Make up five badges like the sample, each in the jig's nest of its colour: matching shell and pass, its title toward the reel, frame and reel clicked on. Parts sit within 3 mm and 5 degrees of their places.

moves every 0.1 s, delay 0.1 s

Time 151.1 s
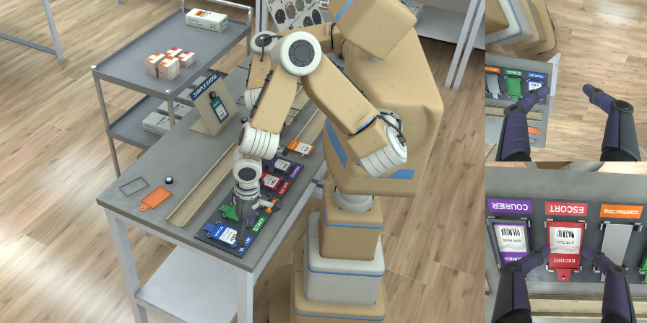C542 R519791561507600496453499412049t500467646i500533646e519698611 L502744458500600500470500405053t500535646i500465647e529633486

R501487500
R501487500
R501490501
hold
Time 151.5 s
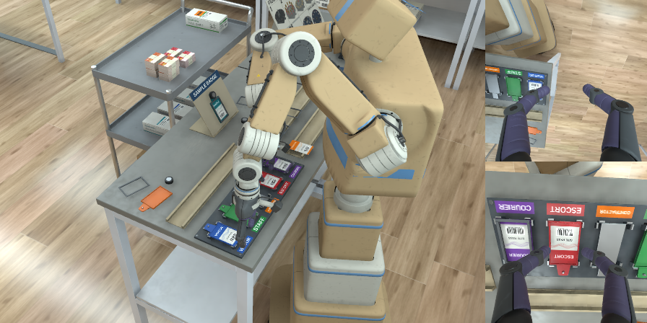C542 R519786561507600496453499412049t500467646i500533646e519695612 L502744458500600500470500405053t500535646i500465647e529633486

hold
hold
R500497510t500497500i500503500
R499495522500499501500
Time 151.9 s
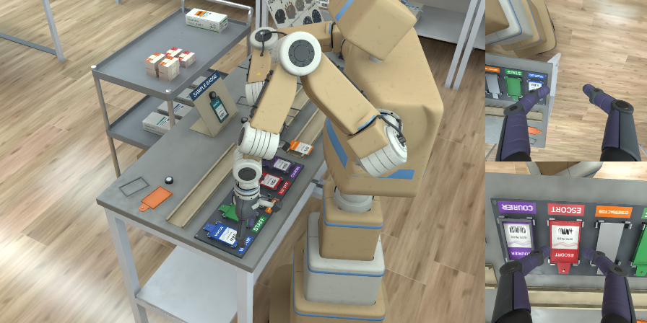C542 R519785561507600496453499412050t500467646i500533646e519695612 L502744458500600500470500405053t500535646i500465647e529633486

R497494537
R496495549501498501500e509491541
R496496558e514487548
R496497562501497500500
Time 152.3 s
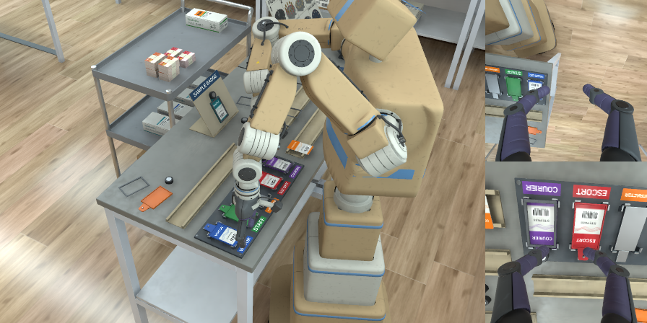C542 R517784577505600496455499411055t500464646i500535646e521692625 L502744458500600500470500405053t500535646i500465647e529633486

R495498565501497501500
R494499563501498501500
R495499564501498501500
R495499564501498501500
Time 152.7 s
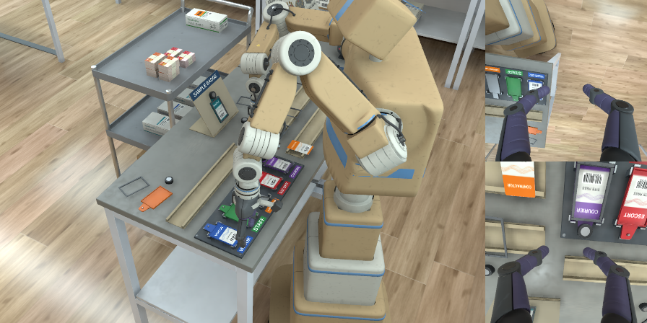C542 R514783604505600497458499409055t500464646i500536646e530688646 L502744458500600500470500405053t500535646i500465647e529633486

R494498563501498501500
R494498564501497501500e526493525
R495499564501497501500e523492520
R495499564501498502500
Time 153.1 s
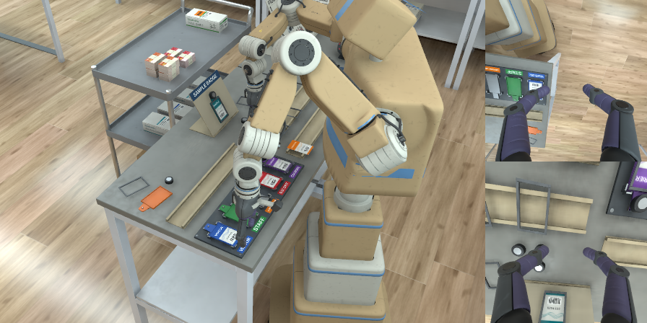C542 R510783635503600498461499408055t500464646i500536646e546685662 L502744458500600500470500405053t500535646i500465647e529633486

R495498562502498502500
R494498563502497502500
R494498563
R495499562501498501500
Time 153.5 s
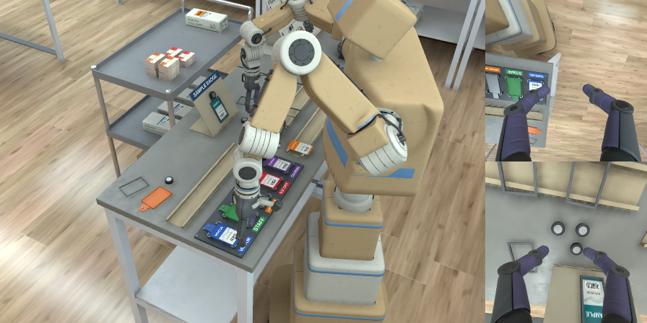C542 R508783658502600498464499407055t500464646i500536646e552684666 L502744458500600500470500405053t500535646i500465647e529633486

R495500556502498502500
R495502549502498502500
R497507533502498501500
R498510517
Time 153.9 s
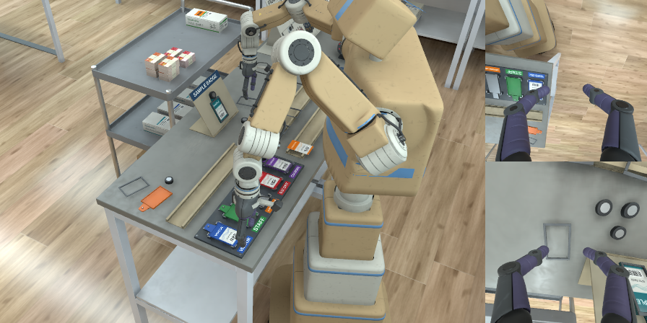C542 R505785681500600499466499406055t500464646i500536646e551686666 L502744458500600500470500405053t500535646i500465647e529633486

R500507505
hold
hold
hold
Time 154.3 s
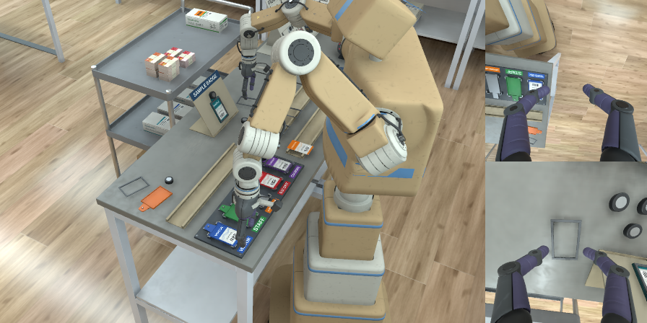C542 R505788684500600500467500406055t500464646i500536646e548689664 L502744458500600500470500405053t500535646i500465647e529633486

hold
hold
R501498497
R502498496
R502498497
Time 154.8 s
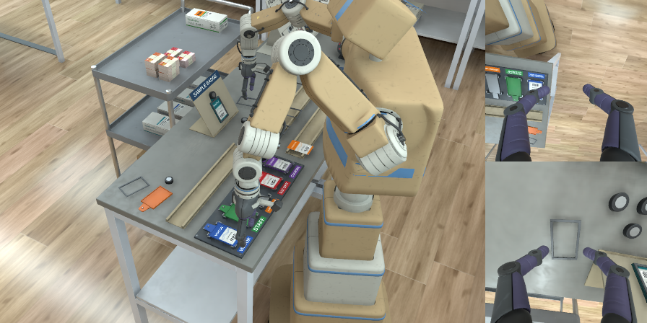C542 R505788683500600500467500406055t500464646i500536646e548689664 L502744458500600500470500405053t500535646i500465647e529633486

hold
hold
R501504500
R502510501500499500500
R502513501
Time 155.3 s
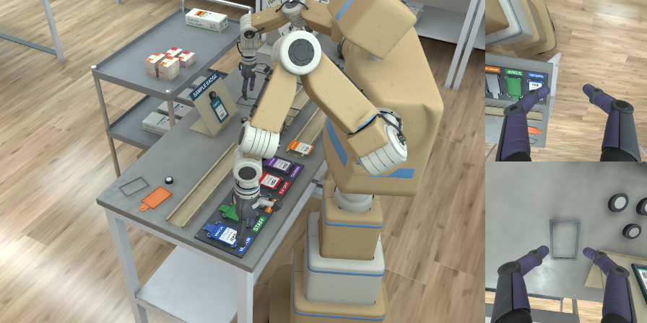C542 R505788683500600500467500406055t500464646i500536646e548689664 L502744458500600500470500405053t500535646i500465647e529633486

R501514500
R501512500
R501508499
R502504499
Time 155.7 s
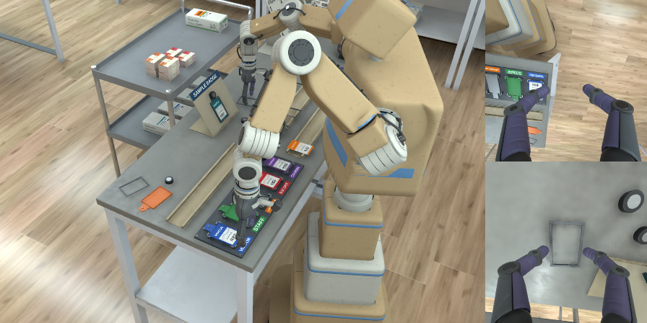C542 R505795684500600500468500405055t500464646i500536646e546694661 L502744458500600500470500405053t500535646i500465647e529633486

hold
hold
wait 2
Rt500506500i500494500
Rt500512500i500488500
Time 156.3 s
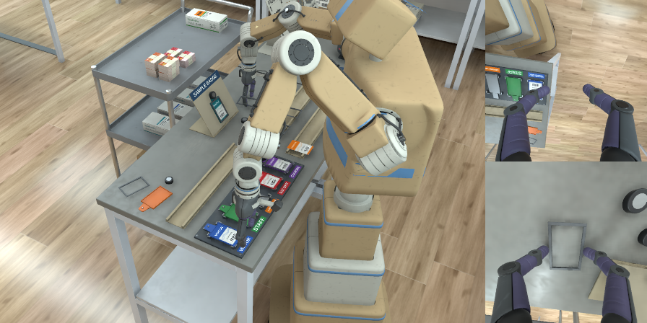C542 R505796684500600500468500405055t500464646i500536646e546695661 L502744458500600500470500405053t500535646i500465647e529633486

Rt500511500i500488500
Rt500503499i500494499
Rt500509497i500485496
Rt500515495i500477492
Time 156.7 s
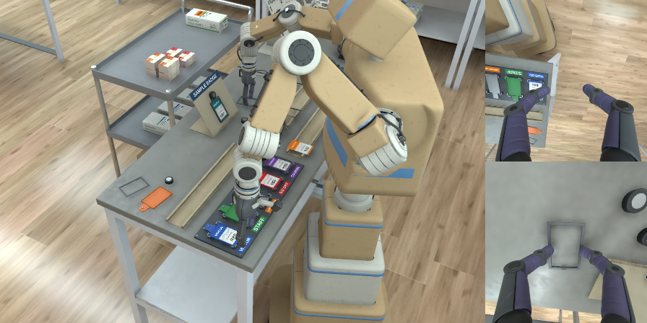C542 R505796684500600500468500405041t500471646i500529647e546695661 L502744458500600500470500405053t500535646i500465647e529633486

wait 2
R502496499
R502492499
R501486498
R501482498
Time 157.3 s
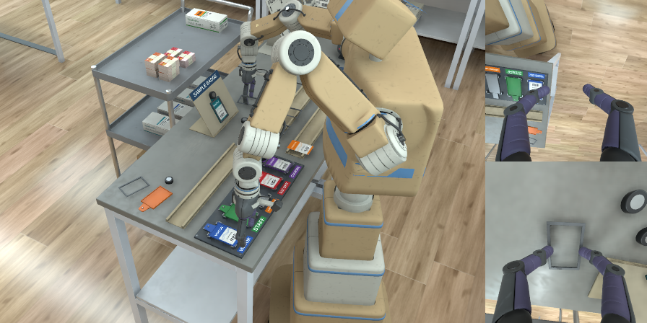C542 R505795684500600500468500405040t500471646i500528646e546694661 L502744458500600500470500405053t500535646i500465647e529633486

R501483498
R501485498
R502491498
hold
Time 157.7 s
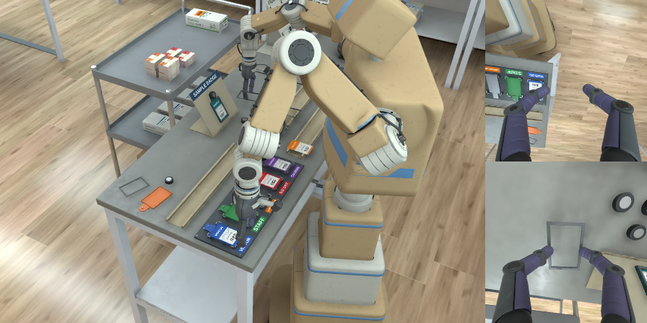C542 R505789684500600500468500405040t500471646i500528646e548690663 L502744458500600500470500405053t500535646i500465647e529633486

hold
hold
R505494490
R510490479499501500500
R516486466
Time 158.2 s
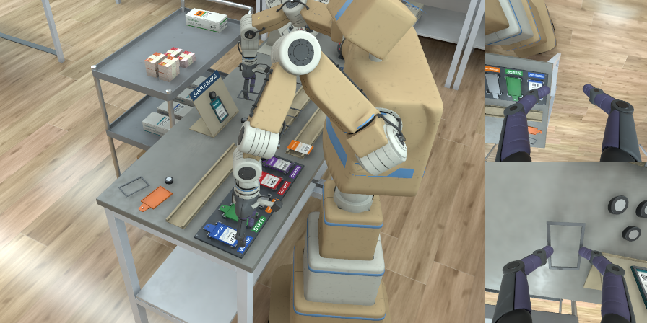C542 R506788682500600500468500405040t500471646i500528646e549689664 L502744458500600500470500405053t500535646i500465647e529633486

R521486454500502500500
R523489444500502500500
R522494438499503500500
R515497434499503500500
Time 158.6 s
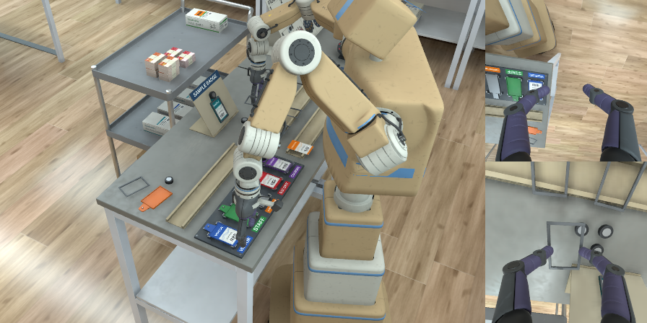C542 R514783663499600500465500406040t500471646i500528646e560686671 L502744458500600500470500405053t500535646i500465647e529633486

R508499432499503499500e479501490
R504499431499502499500
R502499432499502500500
R502499432499503500500
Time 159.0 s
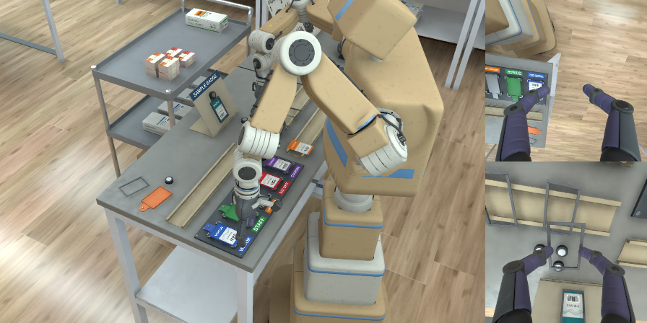C542 R517783635499600500462500408040t500471646i500528646e554686667 L502744458500600500470500405053t500535646i500465647e529633486

R502499433
R502498433499503500500e457506459
R502498433e458505453
R502498434500503500500e460500448
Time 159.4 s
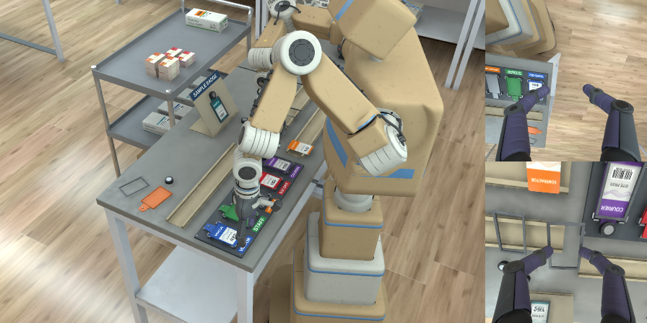C542 R518783607499600500458499409040t500471646i500528646e537689654 L502744458500600500470500405053t500535646i500465647e529633487

R503499434500503500500e464499443
R502499433500503500500e469500438
R502501433499502500500e475497434
R502504438499502500500e483499438
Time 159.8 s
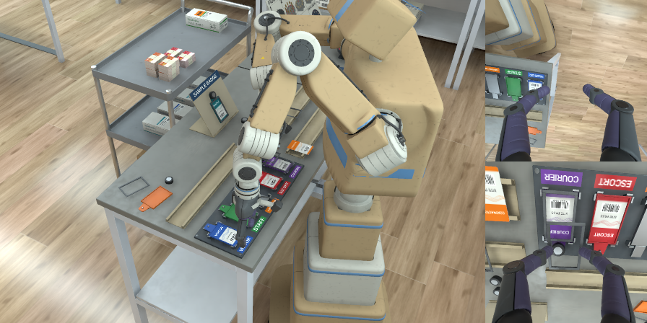C542 R519783580499600500454500411040t500471646i500528646e522690630 L502744458500600500470500405053t500535646i500465647e529633487

R502509447499502501500
R502513465
R502514482499501500500
R501508494
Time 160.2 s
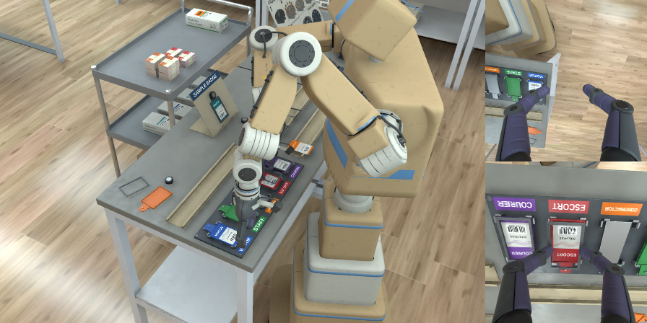C542 R520788561499600500452500412040t500471646i500528646e518692608 L502744458500600500470500405053t500535646i500465647e529633487

hold
R501499501
R501499501500500501500
hold
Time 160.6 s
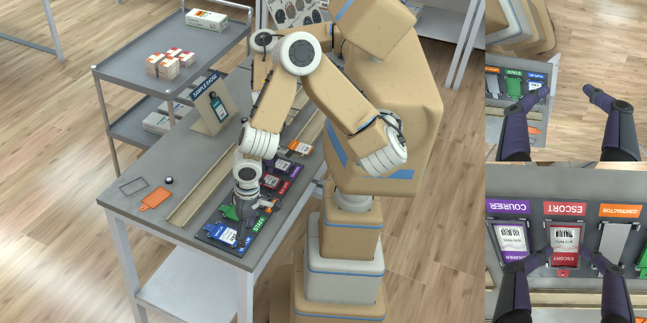C542 R519790560499600499452499412040t500471646i500528646e518694607 L502744458500600500470500405053t500535646i500465647e529633486

hold
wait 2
R502499502
R502499503
hold
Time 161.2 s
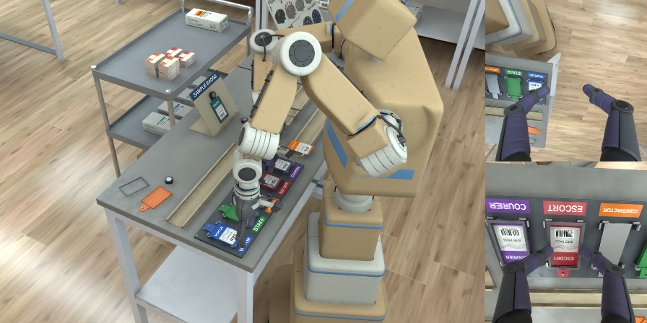C542 R520790560499600500452499412040t500471646i500528646e518694607 L502744458500600500470500405053t500535646i500465647e529633486

hold
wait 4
R500503501
R499507501500499500500
R500508501
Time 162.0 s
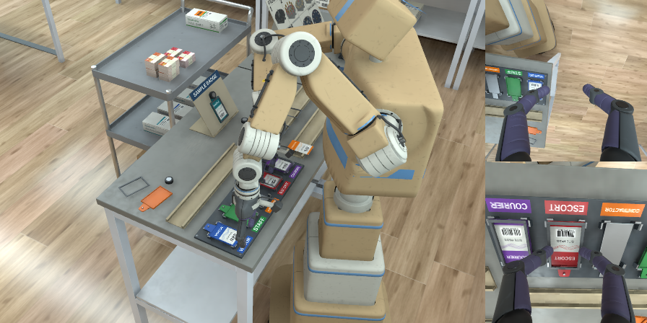C542 R519790561499600500452499412040t500471646i500528646e518694607 L502744458500600500470500405053t500535646i500465647e529633486

R501507501
R501510501
R501511502
R501505502
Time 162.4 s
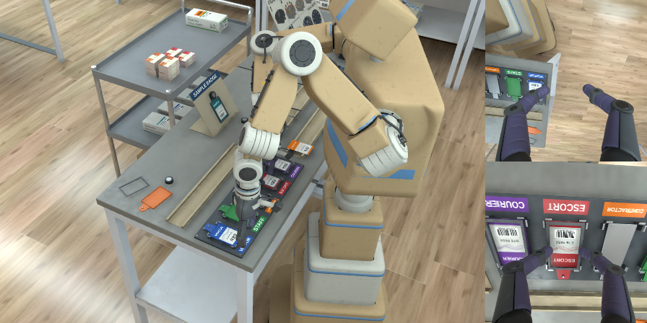C542 R519792561499600500453499412041t500470645i500528645e518696607 L502744458500600500470500405053t500535646i500465647e529633486

R501500502
R501496502
R501494502
hold
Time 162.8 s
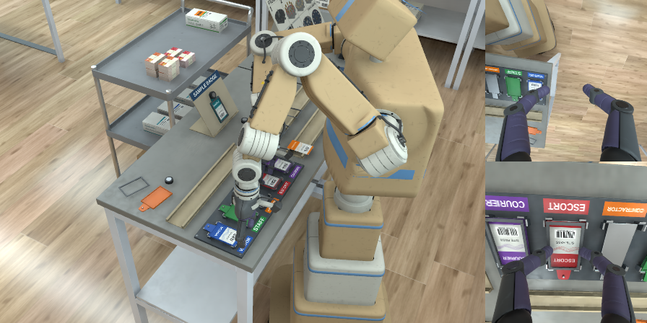C542 R519792561499600500453499412041t500471645i500528646e518695607 L501745458500600500470500405053t500535646i500465647e529633486

hold
R502498500
hold
hold
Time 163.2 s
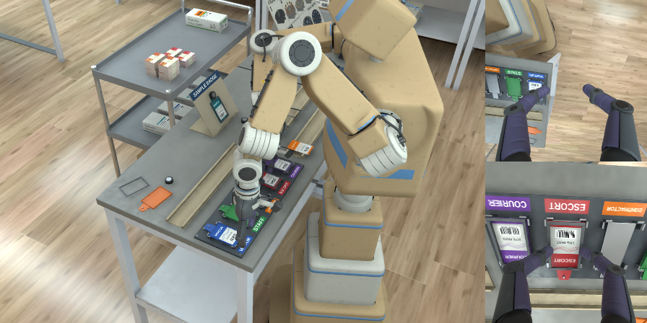C542 R519791561499600500453499412041t500471645i500529646e518695607 L502744458500600500470500405053t500535646i500465647e529633486

hold
R501500500t500513496i500479494
R501501500t500505499i500490498
Rt500496500i500503500
Rt500492501i500508501
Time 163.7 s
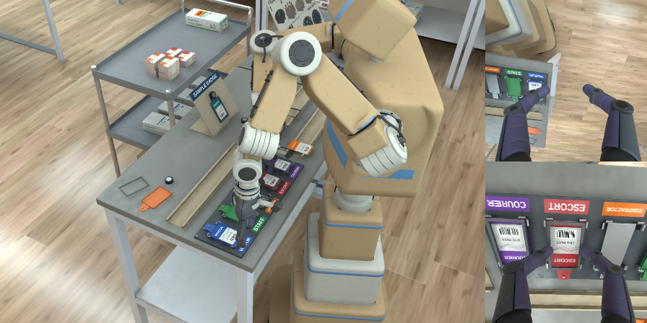C542 R519791561499600500453499412041t500471645i500528646e518695607 L502744458500600500470500405053t500535646i500465647e529633486

Rt500491501i500509501
Rt500495500i500506500
R501497501t500499500
R501495501
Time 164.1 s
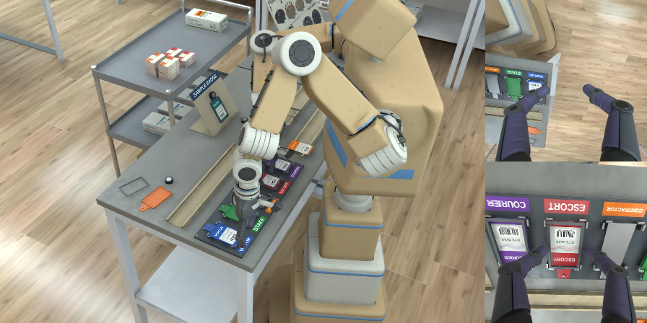C542 R519791561499600500453499412057t500463646i500536647e518695607 L502744458500600500470500405053t500535646i500465647e529633486

R501491500
R501488500
R502486500
R501487501
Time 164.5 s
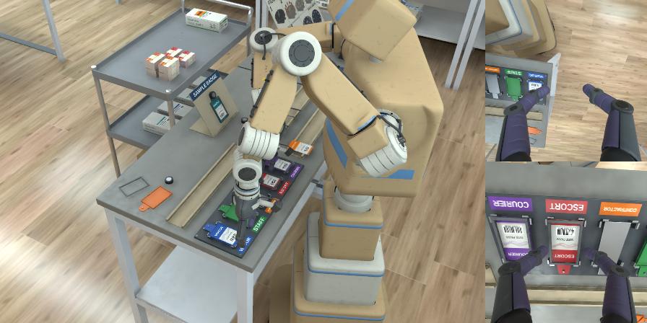C542 R519787561499600499453499412056t500463646i500536646e518692608 L502744458500600500470500405053t500535646i500465647e529633486

hold
R501497500
hold
hold
R501497510500503500500t500505500i500495500
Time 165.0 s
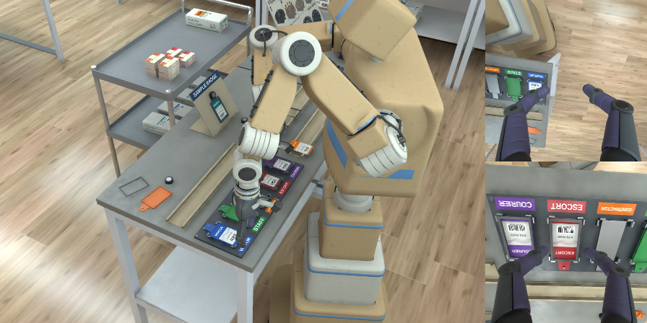C542 R519785561499600500453499412056t500463646i500536646e518691608 L502744458500600500470500405053t500535646i500465647e529633486

R501496522500507500500
R501495537500512500500t500505500i500495500e504492534
R500495549500515500500t500501500i500499500e509493547
R500495559500518499500t500505499i500494499e515494555
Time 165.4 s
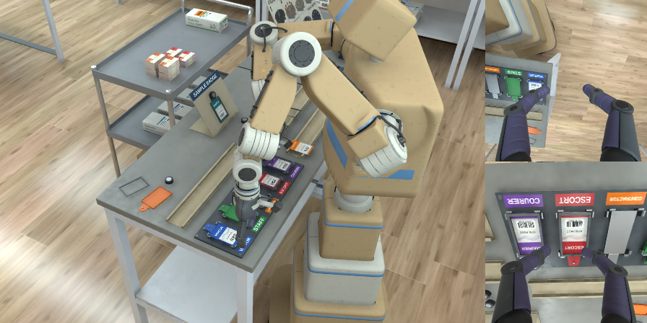C542 R519784569499600500445499417048t500468646i500532646e518690616 L502744458500600500470500405053t500535646i500465647e529633486

R500497563500519499500t500502500i500497500e521495557
R500498564500520500500t500506499i500492499
R500498564500520500500t500499500i500500501
R500499564501520499500t500499500
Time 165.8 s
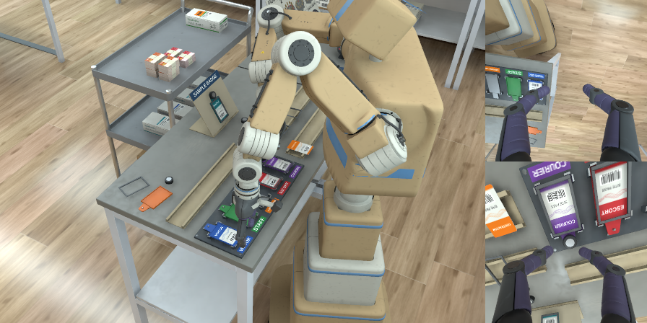C542 R518783594499600499424499434039t500472646i500528646e527687640 L502744458500600500470500405053t500535646i500465647e529633486

R500499564501520499500
R500499563501520500500
R500499564500520500500e538494532
R499500563500520500500
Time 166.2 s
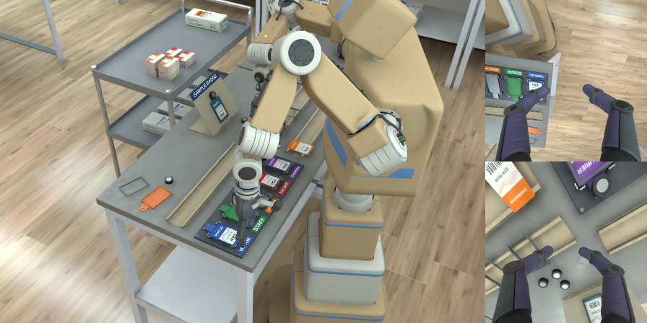C542 R517783621500600500409500459041t500471646i500528647e543686660 L502744458500600500470500405053t500535646i500465647e529633486

R499501562501520500500
R500505557501519500500
R500508548501516500500
R500512532501511500500
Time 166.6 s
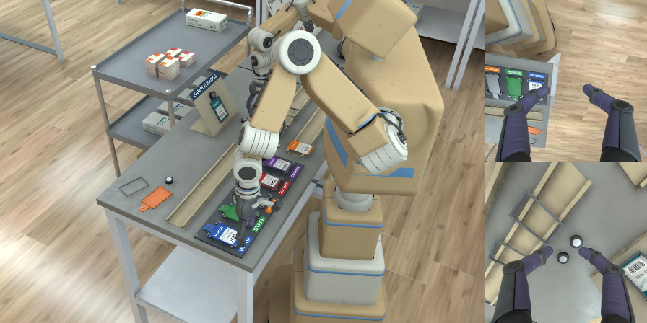C542 R516785647500600499401500486041t500471646i500528647e556685669 L502744458500600500470500405053t500535646i500465647e528633486

R500513515501506501500
R501508506
hold
hold
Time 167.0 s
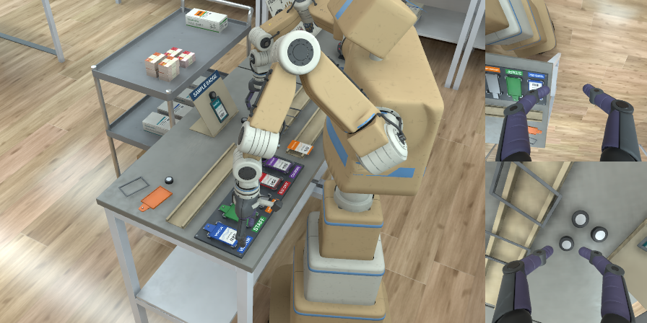C542 R516790656500600500400500497041t500471646i500528647e558688669 L502744458500600500470500405053t500535646i500465647e528633486

hold
hold
hold
R500498497
R500498496
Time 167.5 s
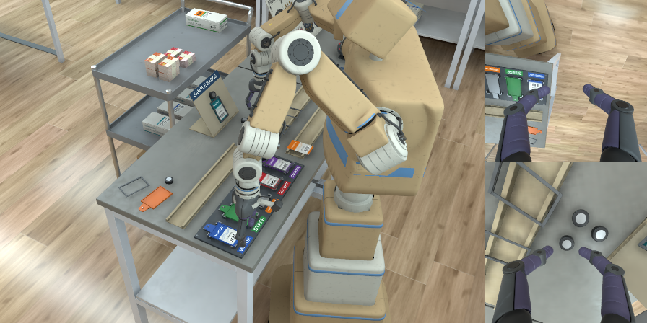C542 R516790657500600500400500497041t500471646i500528647e558688670 L502744458500600500470500405053t500535646i500465647e528633486

hold
hold
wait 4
R501503499
R501508500
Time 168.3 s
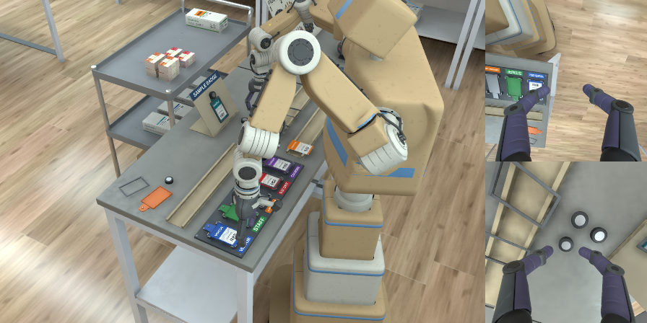C542 R516790656500600500400500497041t500471646i500528647e558688669 L502744458500600500470500405053t500535646i500465647e528633486

R501510500
R501510500500501500500
R501510500
R501508500
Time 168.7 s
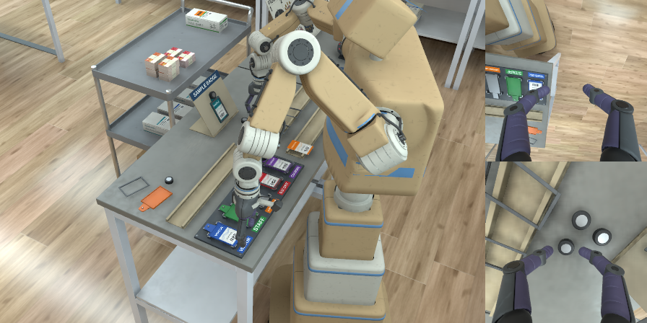C542 R516795656500600500400500498041t500471646i500528647e556691668 L502744458500600500470500405053t500535646i500465647e528633486

R501504499
hold
hold
R502500499t500511500i500488500
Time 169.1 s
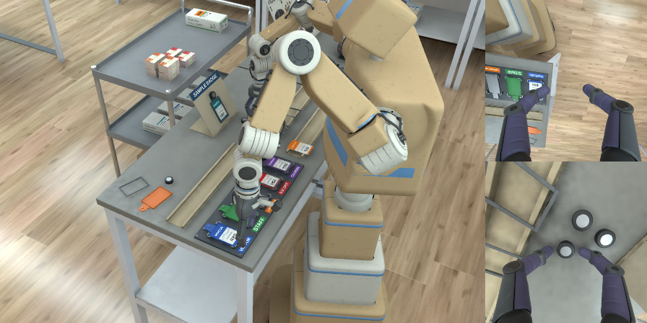C542 R516797657500600500400500498040t500471646i500528646e556691668 L502744458500600500470500405053t500535646i500465647e528633486

hold
Rt500511500i500488500
Rt500502499i500495498
Rt500505497i500490496
